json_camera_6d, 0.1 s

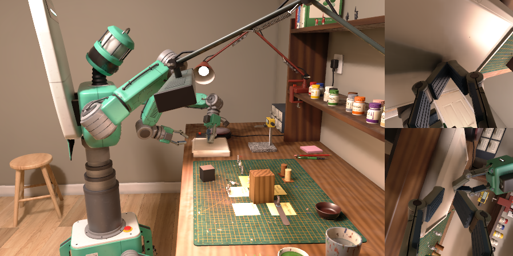R -36 56 1524, 86 24 46, 31 -95 -10, 16. L 89 66 1544, -12 93 -35, 58 -22 -78, 0. Base. Camera 512, -2 -97 -26
{"right": {"position": [-0.036, 0.056, 1.524], "rotation": [-0.412, -0.226, 0.883, 0.313, -0.945, -0.096], "gripper": 0.016}, "left": {"position": [0.089, 0.066, 1.544], "rotation": [0.806, 0.298, 0.512, 0.580, -0.219, -0.785], "gripper": 0.000}, "base": [0.000, 0.000, 0.000]}

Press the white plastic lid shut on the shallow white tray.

{"right": {"position": [-0.036, 0.056, 1.524], "rotation": [-0.412, -0.226, 0.883, 0.313, -0.945, -0.096], "gripper": 0.016}, "left": {"position": [0.088, 0.078, 1.547], "rotation": [0.805, 0.300, 0.512, 0.580, -0.216, -0.785], "gripper": 0.000}, "base": [0.000, 0.000, 0.000]}
